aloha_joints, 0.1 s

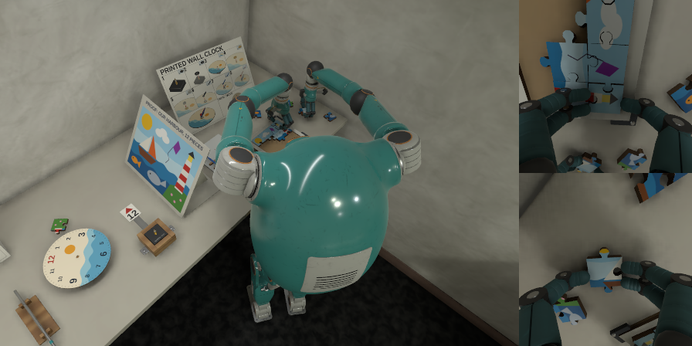R joints 80 27 -61 35 -105 81 21, 624 -193 6, -1 1 -100, -100 -1 1, 39, tips 0 -29 130, 12 27 131, -12 27 131. L joints 89 9 -76 42 83 -79 -92, 547 -41 14, -1 -1 -100, 80 60 -1, 37, tips 0 28 130, 12 -27 131, -12 -27 131. Torso joints 475. Base. Camera -486 329 1077, 58 -17 -80, -20 -98 7
[1.550, 0.164, -1.335, 0.740, 1.452, -1.371, -1.614, 0.30, 0.000, 0.028, 0.130, 0.012, -0.027, 0.131, -0.012, -0.027, 0.131, 1.393, 0.470, -1.063, 0.603, -1.837, 1.413, 0.365, 0.31, 0.000, -0.029, 0.130, 0.012, 0.027, 0.131, -0.012, 0.027, 0.131, 0.475, 0.000, 0.000, 0.000]

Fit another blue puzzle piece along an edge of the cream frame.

[1.554, 0.163, -1.333, 0.738, 1.453, -1.375, -1.614, 0.33, 0.000, 0.031, 0.130, 0.012, -0.029, 0.131, -0.012, -0.029, 0.131, 1.394, 0.469, -1.063, 0.602, -1.837, 1.415, 0.365, 0.27, 0.000, -0.026, 0.129, 0.012, 0.026, 0.130, -0.012, 0.026, 0.130, 0.475, 0.000, 0.000, 0.000]
